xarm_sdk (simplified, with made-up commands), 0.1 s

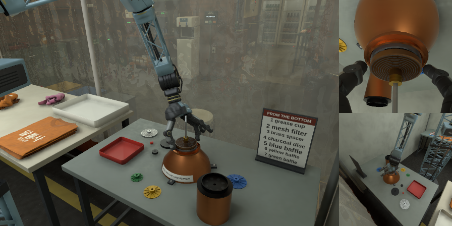R 490 -535 139, -31 -30 -90, 69 -72 0, 106, tips 0 -66 176, 30 125 157, 0 63 178, -30 125 157. Camera -402 -689 693, 88 22 -42, 22 -97 -3
arm.set_servo_cartesian([490.0, -534.6, 138.7, 179.8, 25.9, 43.9])
arm.set_gripper_position(590)
arm.move_thumb(0.0, -65.6, 175.8)
arm.move_index(30.3, 125.0, 156.7)
arm.move_middle(0.0, 63.3, 178.1)
arm.move_ring(-30.3, 124.6, 156.9)

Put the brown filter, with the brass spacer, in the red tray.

arm.set_servo_cartesian([489.9, -534.4, 138.9, 179.8, 25.8, 43.9])
arm.set_gripper_position(513)
arm.move_thumb(0.0, -57.3, 175.8)
arm.move_index(30.3, 125.0, 156.5)
arm.move_middle(0.0, 56.3, 178.0)
arm.move_ring(-30.3, 123.8, 157.4)
